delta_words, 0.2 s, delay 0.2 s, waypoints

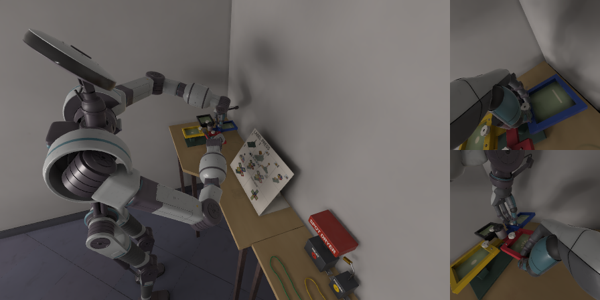R -64 925 1253, -48 67 57, 76 0 65, 1, tips 24 42 153, 27 70 155, 9 56 78. L -11 905 1449, 0 100 0, 35 1 -94, 16, tips 22 -39 153, 34 -76 154, 9 -75 154. Base. Camera 1019, 2 62 78, 100 -3 0

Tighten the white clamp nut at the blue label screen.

R left 2 away 1 tipaway 0 close 1t500529489i503472487m500499501 L right 2 down 2 away 1 cw 11 close 15t502479494i498511497m499510496 B500500500
